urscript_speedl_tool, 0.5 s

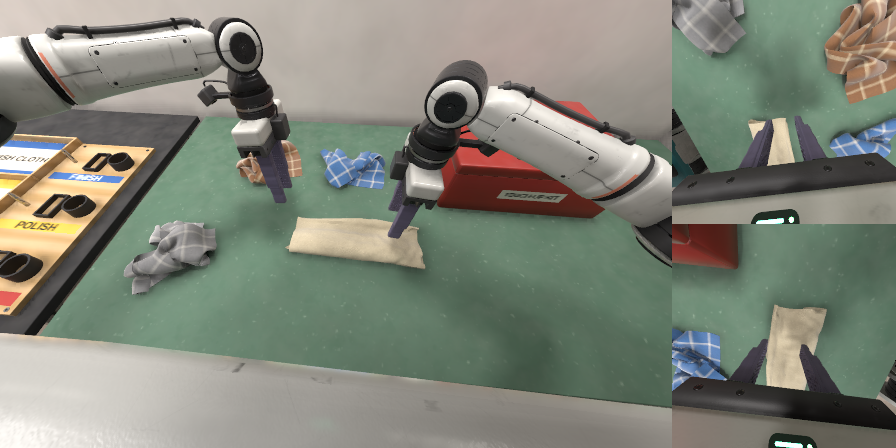R 125 400 299, -8 100 2, -15 1 -99, 60. L -117 379 364, 10 99 -14, 11 13 99, 40. Base. Head 6 54. Camera 1269, 0 81 58, 100 0 0

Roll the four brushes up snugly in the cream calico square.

speedl(in_tool([-0.091, 0.044, 0.009, 0.00, -0.03, 0.02]), a=5) # right
rq_move(130) # right
speedl(in_tool([0.020, 0.008, -0.055, 0.16, -0.09, -0.02]), a=5) # left
rq_move(154) # left
set_base([0.000, 0.000, 0.000])
set_head([0.00, 0.00])
